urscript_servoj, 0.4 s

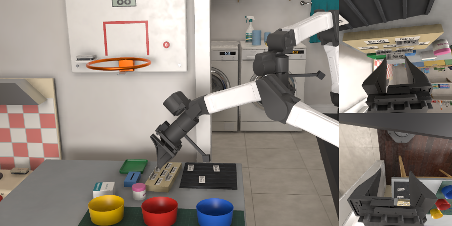R joints 44 19 86 77 89 42, 268 -59 200, -4 -2 -100, -3 100 -2, 75. L joints 19 69 41 26 103 14, 687 113 60, 71 0 -71, -1 100 -1, 49. Camera 335 1395 603, 23 -93 -27, -97 -24 -3
servoj([0.7613, 0.3337, 1.5046, 1.3419, 1.5603, 0.7355]) # right
rq_move(0) # right
servoj([0.3334, 1.2107, 0.7128, 0.4580, 1.8040, 0.2528]) # left
rq_move(89) # left

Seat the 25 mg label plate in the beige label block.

servoj([0.3338, 1.2073, 0.7919, 0.3783, 1.7809, 0.2585]) # left
rq_move(123) # left
